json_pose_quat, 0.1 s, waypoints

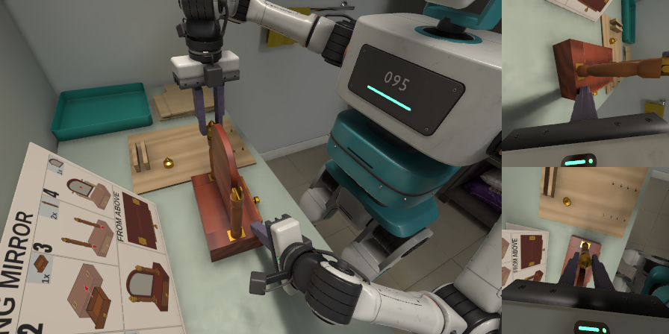R 435 -217 1035, 0 1 -100, -100 -5 0, 31. L 408 1 879, -2 -80 -60, -2 -60 80, 0. Base. Camera 576 244 1367, -35 -62 -70, -89 45 6
{"right": {"position": [0.435, -0.217, 1.035], "rotation": [0.003, -0.725, 0.689, 0.001], "gripper": 0.031}, "left": {"position": [0.408, 0.001, 0.879], "rotation": [0.447, 0.894, -0.011, -0.004], "gripper": 0.000}, "base": [0.000, 0.000, 0.000]}

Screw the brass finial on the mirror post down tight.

{"right": {"position": [0.432, -0.217, 1.035], "rotation": [0.001, -0.549, 0.836, -0.001], "gripper": 0.025}, "left": {"position": [0.408, 0.001, 0.868], "rotation": [0.438, 0.899, -0.007, -0.005]}, "base": [-0.001, 0.000, 0.000]}
